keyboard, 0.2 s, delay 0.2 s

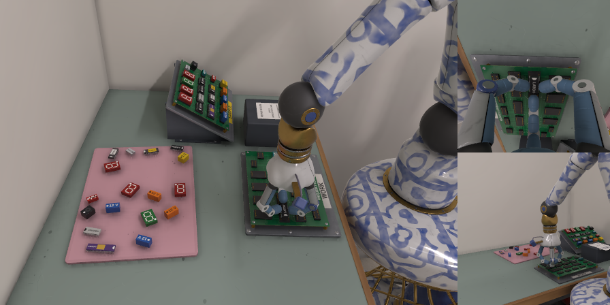R 145 560 516, 4 100 2, -88 3 47, 19, tips 0 -16 134, 14 10 132, -17 10 133. Base. Camera 594, 4 63 78, 100 -6 0

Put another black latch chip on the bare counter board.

> f3 x15
